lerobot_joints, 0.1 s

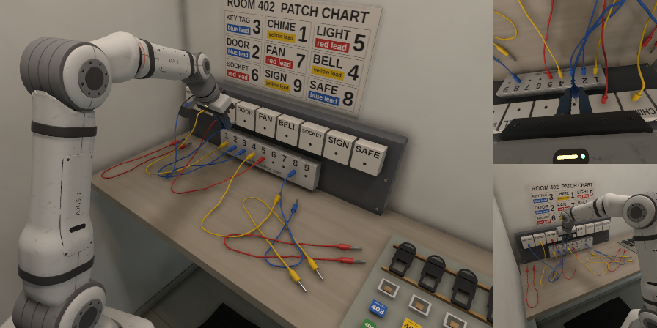R joints 5 15 93 -13 43 27, 666 -88 182, 46 -20 -86, 40 91 1, 13. Torso joints 361. Camera -184 -403 608, 81 23 -53, 29 -96 2
{"j1.pos": 4.9, "j2.pos": 15.2, "j3.pos": 93.4, "j4.pos": -13.4, "j5.pos": 43.1, "j6.pos": 26.6, "grip.pos": 11, "t1.pos": 360.8}

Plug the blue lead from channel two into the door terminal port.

{"j1.pos": 7.0, "j2.pos": 17.6, "j3.pos": 91.1, "j4.pos": -10.7, "j5.pos": 42.4, "j6.pos": 20.6, "grip.pos": 0, "t1.pos": 360.9}
